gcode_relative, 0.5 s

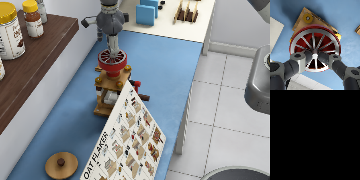R 668 75 268, 0 0 -100, 58 -81 0, 9, tips 0 -17 176, 30 99 175, 0 15 178, -30 99 175. Base. Camera 159 1089 1098, 28 -68 -67, -93 -38 -1

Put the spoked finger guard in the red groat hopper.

G91 G1 X-0.4 Y0.2 Z-8.0 A0.0 B0.0 C0.0 S0.0
